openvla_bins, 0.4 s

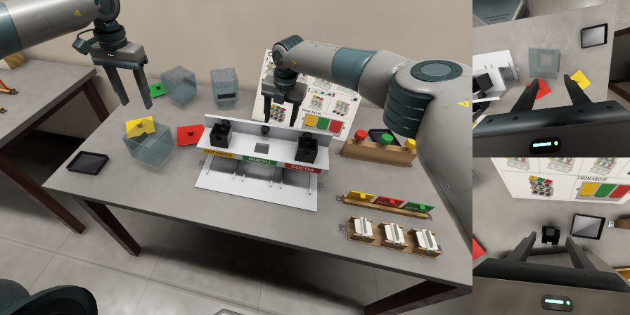R 151 -123 807, 5 58 81, 89 34 -30, 78. L -298 -166 683, 0 66 75, -97 -18 15, 66. Base. Camera 635, 0 -66 -75

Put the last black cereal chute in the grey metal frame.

128 140 142 128 128 128 156 128 128 128 128 128 128 132 128 128 128
